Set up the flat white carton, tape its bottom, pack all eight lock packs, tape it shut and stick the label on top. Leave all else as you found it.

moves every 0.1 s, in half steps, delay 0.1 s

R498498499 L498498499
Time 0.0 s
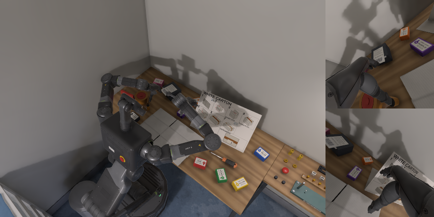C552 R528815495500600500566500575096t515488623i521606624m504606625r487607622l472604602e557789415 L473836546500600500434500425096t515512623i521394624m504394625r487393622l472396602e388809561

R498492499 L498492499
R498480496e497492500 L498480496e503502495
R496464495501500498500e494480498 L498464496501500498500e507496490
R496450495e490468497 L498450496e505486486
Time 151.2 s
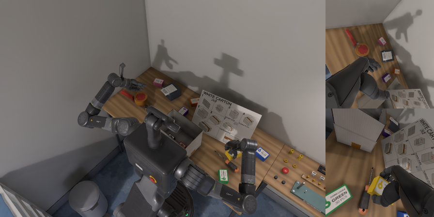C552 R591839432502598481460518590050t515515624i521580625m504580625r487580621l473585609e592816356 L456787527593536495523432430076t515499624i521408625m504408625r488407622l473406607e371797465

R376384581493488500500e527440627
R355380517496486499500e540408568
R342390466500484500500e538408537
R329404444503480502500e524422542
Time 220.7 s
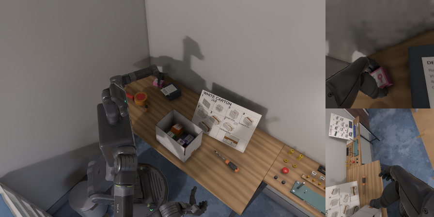C552 R531787341542536583550567446076t515501625i521592625m504592625r488593622l472593608e440805301 L482864608495599487462486408055t515489624i521420625m504418625r488418621l472417610e406807555

Lt500501500m500505500r500505500l500504500
Lt500496500i500502500m501500500r500502500l500505500
Lt500488499i499505500m500501500
Lt501481498i499508499m500502499r500501500
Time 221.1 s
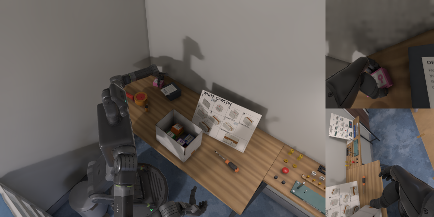C552 R531787341542536583550567446076t515501625i521592625m504592625r488593622l472593608e440805301 L482864608495599487462486408054t515490624i521421625m504421625r488422622l472421610e406807555

Lt500481498i500509499m500504499
Lt500481498i500511499m500506499
hold
Lr500503500
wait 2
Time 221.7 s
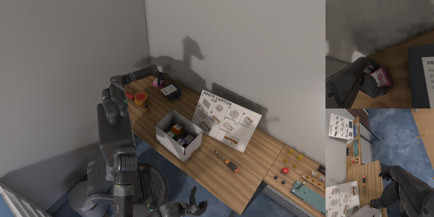C552 R531787341542536583550567446076t515501625i521592625m504592625r488593622l472593608e440805301 L482864608495599487462486408051t516487625i521422626m504421625r487421622l472423610e406807555

Le505514493
L502498501e512540479
Le523564465
Lt499482497e533572457
L503500500e540568455
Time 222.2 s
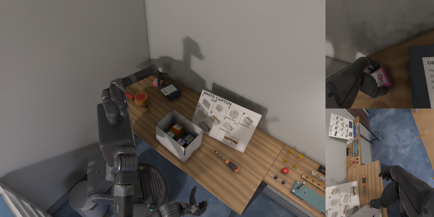C552 R531787341542536583550567446076t515501625i521592625m504592625r488593622l472593608e441805301 L482864608495599487462486408051t516487625i521422626m504421625r487421622l472423610e409817549

Le545562454
Le551556453
Le555550454
Le542532466
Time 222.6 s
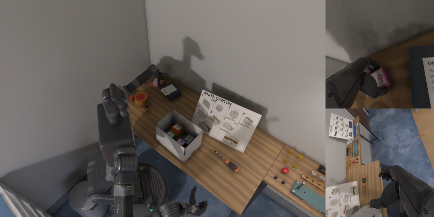C552 R531787341542536583550567446076t515501625i521592625m504592625r488593622l472593608e441805301 L482864608495599487462486408051t515487625i521422626m504421625r487421622l472423610e419828540

hold
hold
hold
L501490498
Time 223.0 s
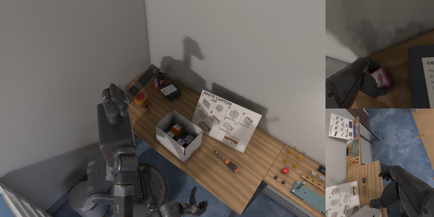C552 R531787341542536583550567446076t515501625i521592625m504592625r488593622l472593608e440805301 L482864608495599487462486408051t515487625i521422626m504421625r487421622l472423610e421830538

L503448485500504500500
L509400467500512497500
L515368434500526493500t498482497
L519364401500540490500
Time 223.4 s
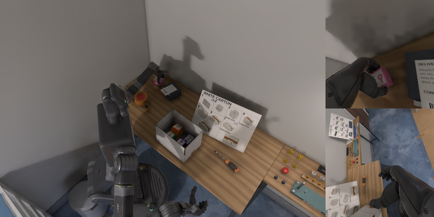C552 R531787341542536583550567446076t515501625i521592625m504592625r488593622l472593608e440805301 L483852604496599487458487410051t515487625i521422626m504421625r487421622l472423610e420829539

L529368371499556487500
L538368355496568485500e500488514
L548368350494580484500e483452547
L556372353493588485500e466404582
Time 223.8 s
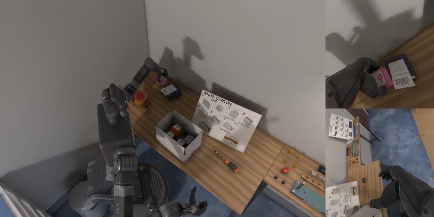C552 R531787341542536583550567446076t515501625i521592625m504592625r488593622l472593608e440805301 L489827580500599488427492432051t514487624i521422626m504421625r487421622l472423610e419828541

L567382348491596491500e492384587
L576396343492602494500e538390571
L582420337494600498500
L582446335497594500500
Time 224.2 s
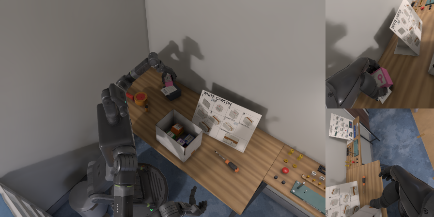C552 R531787341542536583550567446076t515501625i521592625m504592625r488593622l472593608e441805301 L501805551497599486401496489051t514487624i521422626m504421625r487421622l472423609e418809555

L573474329502582501500
L564492322504570501500
L552508314506560502500t501481497r501503499
L546518305509552501500
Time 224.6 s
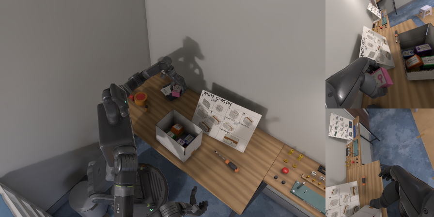C552 R532788341542536583550567446076t515501625i521592625m504592625r488593622l472593608e441805301 L514801518489599492409493540051t514487624i521422626m504421625r487421622l472423610e441802555

L540526300510544500500e622502430
L534530298512536497500e616496421
L527532301512532497500
L521532299511528495500
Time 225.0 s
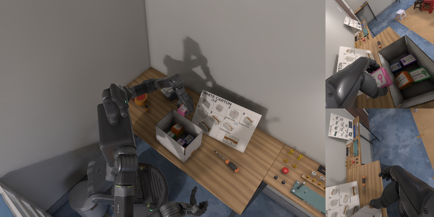C552 R532788341542536583550567446076t515501625i521592625m504592625r488593622l472593608e441805301 L523807476488599505425487565050t515487624i521422626m504421625r488421622l472423609e471804537

L515524346508520496500
L507512419
hold
L498500506498500499500
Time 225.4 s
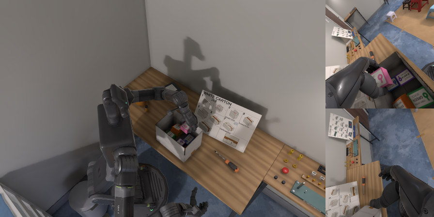C552 R532788340542536583550568446076t515501625i521592625m504592625r488593622l472593608e441805301 L525811455490599511431486571050t515487624i521422626m504421625r488421622l472423609e481804524

hold
L500510503
L503548502
L504590508
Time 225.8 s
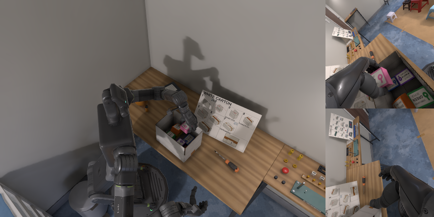C552 R532788341542536583550567446076t515501625i521592625m504592625r488593622l472593608e441805301 L525814456491599510431486571050t515487624i521422626m504421625r488421621l472423609e480806524

L503612512
L504608515
L507596515
L510586514
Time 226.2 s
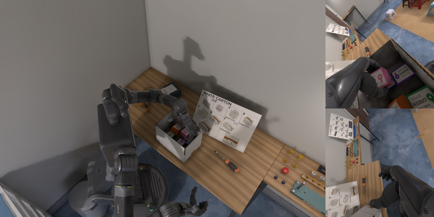C552 R532788341542536583550567446076t515501625i521592625m504592625r488593622l472593608e441805301 L525832458490599510431486571050t515487624i521422626m504421625r488421621l472423609e473813526

L509576511
L506568509
L503558507
L502548504
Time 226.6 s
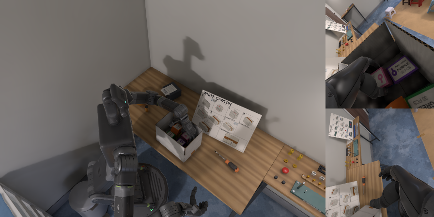C552 R532788341542536583550567446076t515501625i521592625m504592625r488593622l472593608e441805301 L527848459490599510431486571050t515487624i521422626m504421625r488421621l472423609e466820527

L500530503
hold
hold
hold
Lt500483498i500509499r500502500
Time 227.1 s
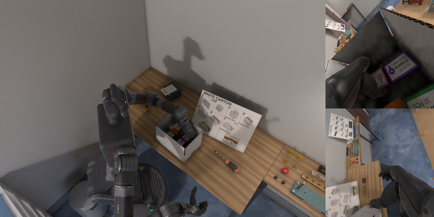C552 R532788341542536583550567446076t515501625i521592625m504592625r488593622l472593608e441805301 L527852460491599510431486571051t515487624i521422625m504421625r488421622l472423610e464821527

Lt500492499i500504499m500502499r500501500
Lt500501500i500499500m500499500r500499500l500499500
hold
Lt500501500i500498500m500498500r500498500l500498500
Lt500501500i500498500m500498500r500498500l500497500
Lt500503500i500497500m500497500r500496500l500496500
Lt500506500i500493500m500494500r500493500l500492500
Lt500504500l501494500
Ll501496500
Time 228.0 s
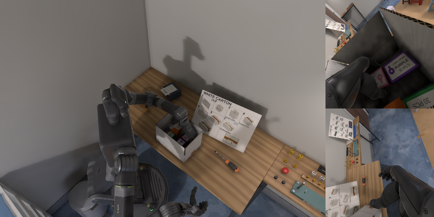C552 R532788341542536583550567446076t515501625i521592625m504592625r488593622l472593608e441805301 L527852460491599510431486571064t515493624i521415626m504415625r488414622l472414610e464822527

Ll500498500
Ll500498499
hold
hold
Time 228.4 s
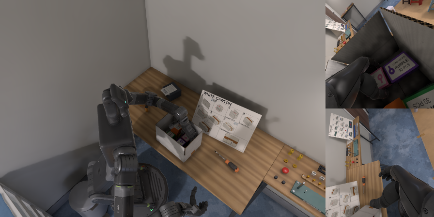C552 R532788341542536583550567446076t515501625i521592625m504592625r488593622l472593608e441805301 L527852460491599510431486571067t515494624i521413625m504413625r488412622l473412610e464822527

Ll499497499
hold
L500498503
L499498504
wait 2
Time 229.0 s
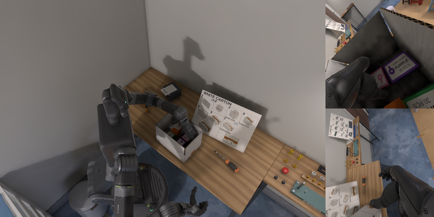C552 R532788341542536583550567446076t515501625i521592625m504592625r488593622l472593608e441805301 L527852460491599510431486571067t515494624i521413625m504413625r488412622l473413610e464821527

hold
L497464505
L492430511t500502500i500497500m500497500r500497500l499495498
L481412523499500502500t500504500i500495500m500495500r500495500l499494498
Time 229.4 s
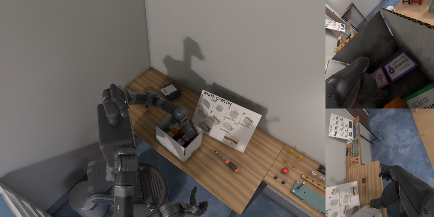C552 R532788341542536583550567446076t515501625i521592625m504592625r488593622l472593608e441805301 L526849460491599510431486571067t515494624i521412625m504413625r488412622l473413610e465819528

L468426534499498504500l499494498
L456448547500496507500l499495498
L446466558500494510500
L439480565501492513500
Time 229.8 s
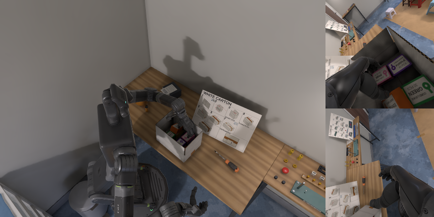C552 R532788341542536583550567446076t515501625i521592625m504592625r488593622l472593608e441805301 L521836466489599510431485571075t515498624i521408625m504408625r488408622l473409608e465816533

L439488562500490514500
L458496541
L482498519501498506500
hold
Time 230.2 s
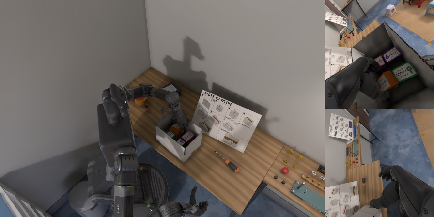C552 R531787341542536583550567446076t515501625i521592625m504592625r488593622l472593608e441805301 L510833476481598509428480567075t515498624i521408625m504408625r488408622l473410609e456813542

hold
L503500502
L499516504
L498544506
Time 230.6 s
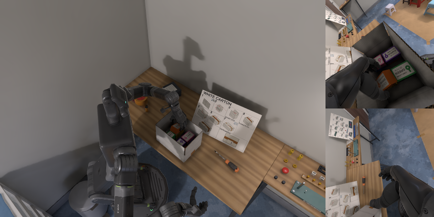C552 R532788340542536583550567446076t515501625i521592625m504592625r488593622l472593608e441805301 L510833477480598509429479567075t515498624i521408625m504408625r488408622l473410609e455813542

L497566505
L498568503
L498550503
L499526504
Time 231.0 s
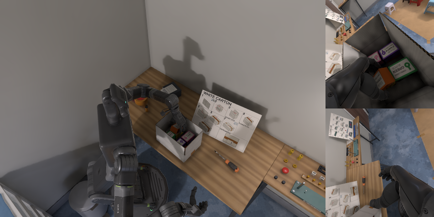C552 R531788341542536583550567446076t515501625i521592625m504592625r488593622l472593608e441805301 L509844477480598509429479567075t515498624i521408625m504408625r488408622l473410609e451816542

hold
hold
Lt500495500i500505500m500505500r500505500l500504500
Ll500504500
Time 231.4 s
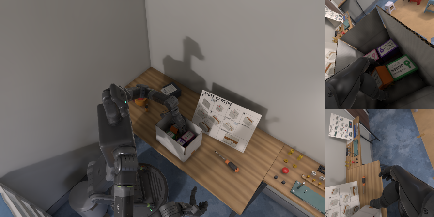C552 R531788341542536583550567446076t515501625i521592625m504592625r488593622l472593608e441805301 L509847477480598509429479567073t515497624i521409625m504409625r488409622l473411609e450817542

Lt500495500i500505500m500505500r500505500l499503500
Lt500496500i500505500m500505500r500505500l499499499
Lt500496500i500505500m500505500r500505500l499497498
Lt500496500i500505500m500505500r500505500
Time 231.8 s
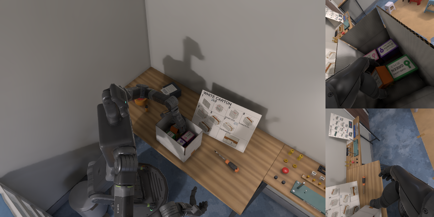C552 R531788341542536583550567446076t515501625i521592625m504592625r488593622l472593608e441805301 L509847477480598509429479567062t515492624i521415625m504415625r488415622l474418611e450817542

Lt500496500i500505500m500505500r500505500l499492498
Lt500496500i500505500m500505500r500505500
Lt500501500i500505500m500505500r500505500
Lt501497500i500501500m501500500r500504500
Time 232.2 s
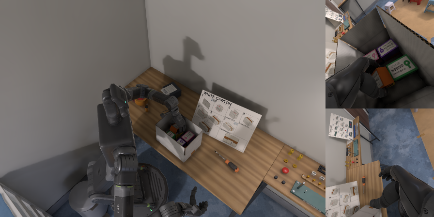C552 R531788341542536583550567446076t515501625i521592625m504592625r488593622l472593608e441805301 L509847477480598509429479567054t515490624i521420626m504421626r488422622l473410609e450817542

Lt501491500i500502500
Lt501485499i500503500m500500499
Lt500487499i500504499m500503499
Li500507499m500504499
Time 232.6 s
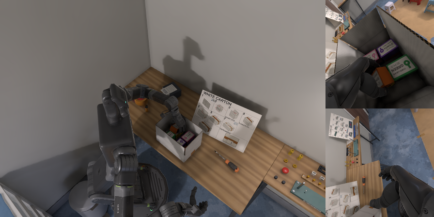C552 R531788341542536583550567446076t515501625i521592625m504592625r488593622l472593608e441805301 L509847477480598509429479567053t516487625i521420626m504420625r488422622l473410609e450817542

L502500501
hold
hold
L499500502505506493500
L499500502512510487500
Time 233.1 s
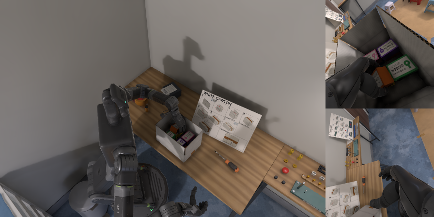C552 R531788341542536583550567446076t515501625i521592625m504592625r488593622l472593608e441805301 L509847477480598510429479567052t516487625i521420625m504421625r488422622l473410609e450817542

L499502502517512480500
L499506502517508480500
L497514500516504482500t499489499r500503499
L497516500513500485500
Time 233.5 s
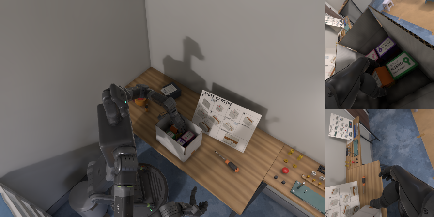C552 R531788341542536583550567446076t515501625i521592625m504592625r488593622l472593608e441805301 L509848477492598519431480569052t515487625i521420625m504421625r488422622l473410609e449817542

L499518502510500490500
L500520503506500492500
L500522503
L499522504
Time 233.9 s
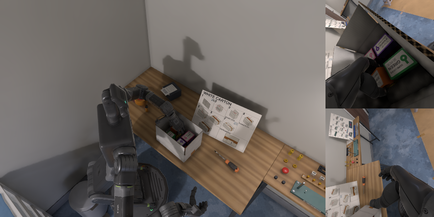C552 R531788340542536583550567446076t515501625i521592625m504592625r488593622l472593608e441805301 L509851477500596527429481568052t515487625i521421625m504421625r488423621l473410609e447819542

L502516504
hold
Lt498488499i500505500r500502500
hold
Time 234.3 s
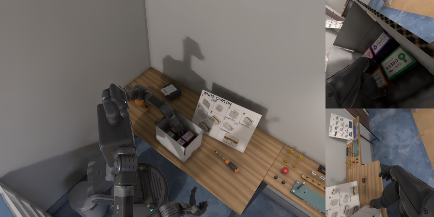C552 R531788341542536583550567446076t515501625i521592625m504592625r488593622l472593608e441805301 L509853478501596527429482568052t515488625i521421626m504421625r488422621l473410609e446820542

hold
L500500503500500500500
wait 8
Lt499494499i500502499m500501500r500501500
Lt500501500i500501500m500501500r500501500
Li500499500m500499500r500499500l500499500
Lt500501500i500498500m500498500r500498500l500498499
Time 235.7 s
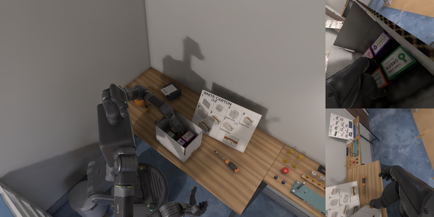C552 R531788341542536583550567446076t515501625i521592625m504592625r488593622l472593608e441805301 L509853478501596527429482568054t515490624i521421625m504421625r488422621l473410609e446820542

Lt500501500i500497500m500497500r500497500l500497499
L502498501t500502500i500497500m500497500r500497500l500496499
Lt500505500i500493500m500494500r500492500l499494498
Lt500503500l499497499
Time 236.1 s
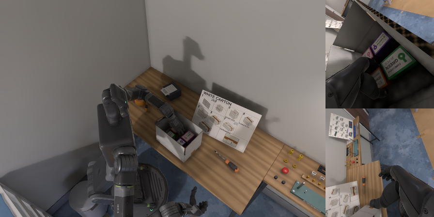C552 R531788341542536583550567446076t515501625i521592625m504592625r488593622l472593608e441805301 L509853478501596527429482568061t515492624i521416625m504417625r488417621l473407608e446820542

Ll500499500
Li500499500l500502501
Ll500503501
Ll500503501
Ll500503501
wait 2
Rt505503501i500503499m500501500
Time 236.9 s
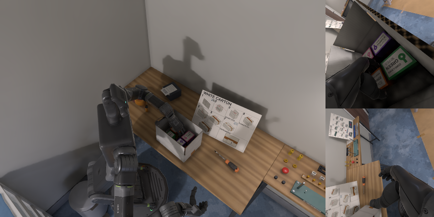C552 R531788341542536583550567446076t515501625i521592625m504592625r488593622l472593608e441805301 L509853478501596527429482568066t515494624i521412625m504413625r488412621l472410609e446820542

Rt532521499i501515497m500510500r499504500
Rt553547487i503532487m500531496r498516498l497507497
Rt549569468i504539479m500544489r497531492l494515492
Rt516576455i504531479m500546479r496538483l490524483
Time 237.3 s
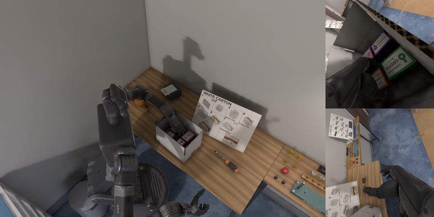C552 R531788341542536583550567446064t569545613i524623614m504623622r486611620l470600605e441805301 L509853478501596527429482568066t515494624i521412625m504413625r488412621l472410609e446820542

Rt487559462i503519485m500525485r497532480l491522481
Rt480533478i501510491m500510491l493517484
Rt490510494m500505494r499509491l497507492
Rt494503500l499503496
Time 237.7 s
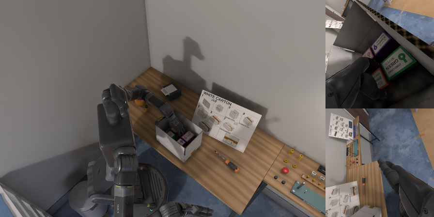C552 R531788341542536583550567446029t559602575i527643598m504649607r483642600l461621588e441805301 L509853478501596527429482568066t515494624i521412625m504413625r488412621l472410609e446820542

Rt497501500l499502497 L502476501498500503500
Rl499503497 L504432501493500510500
Rt499501499 L505392496490500515500t500505500i500495500m500494501r500495500l500495498
L505376493488500516500
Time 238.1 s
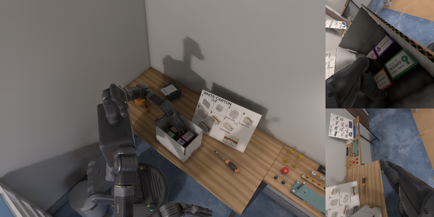C552 R531788341542536583550567446030t556604575i526644597m504653602r483644597l460622586e441805301 L509842477496597523430481569069t515495624i521411625m504412625r488411621l472409609e452816542

R503498507500498500500l500502497 L505382496488500513500m500496500
R504498515500496500500l500501498 L509392504489502512500l500499500
R507498532500492500500l500500499 L517412524489504509500t500505500i500495500m500495500r500494500l500497499
R511498550500488500500l500499501 L526430550490508503500t500511499i500493500m500489500r500492500l500492496
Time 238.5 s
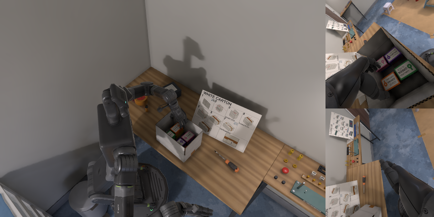C552 R532788343540536585552567447030t556604574i526644597m504653602r483644597l460623584e441804301 L511822477489598516433481571079t515500624i521406626m504407625r488406621l472405607e461808542

R514498567500482500500 L535450579491510499500t501512499i500488499m500487500r500490500l500492496
R519498580500478500500 L542464599495512494500l499493496
R519498587499474502500 L545474609496514492500r500495500
R520498588499474502500 L546476611495514489500t500501500r500496500
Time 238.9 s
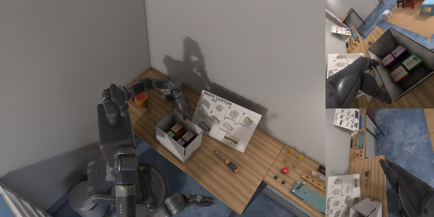C552 R534788355530536589557568454030t556604574i526644597m504653602r483644597l460623585e446800299 L517814491492599513437485576096t515511623i521395624m504394625r488397621l472398603e458804547

R520498588500474500500 L546474611495514489500
R522500587500476500500 L546474611495512489500
R516500570500480500500 L538480588496510492500
R509498539 L521490550
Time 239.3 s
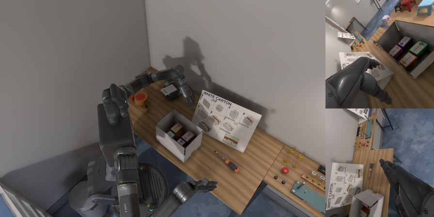C552 R538788372514536592564568464030t556604574i526644597m504653602r483644597l460623585e455789296 L526809512500600510443492582096t515512623i521394624m504394625r487393621l472398604e454799551

hold
L498498499501500498500
hold
hold
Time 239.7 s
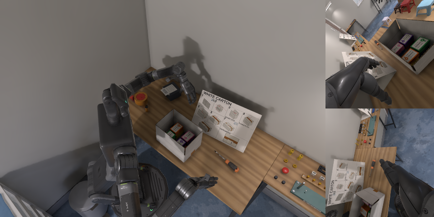C552 R538788375511536593565568466030t556604574i526644597m504653602r483644597l460623585e458784295 L528809516501600509445493583096t515512623i521394624m504394625r487393621l472398604e454798552

hold
hold
R500498503
R499496504 L499498502
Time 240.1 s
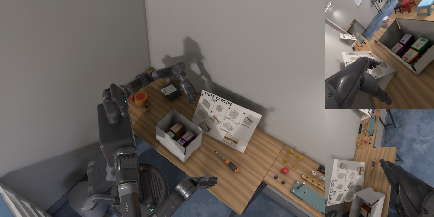C552 R538788375511536593565568466030t556604574i526644597m504653602r483644597l460623585e458784295 L528809516502600509445493583096t515512623i521394624m504394625r487393621l472398604e453798552

hold
hold
hold
hold
B499492505
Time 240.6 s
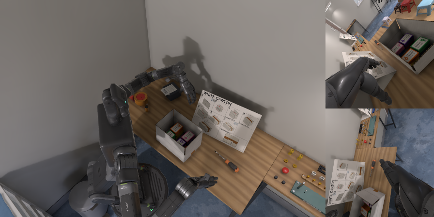C552 R538787375511536593565568466030t556604574i526644597m504653602r483644597l460623585e458783295 L528809516502600509445493583096t515512623i521394624m504394625r487393621l472398604e453798552

B498478514
B496463524
B496454530
B495450532
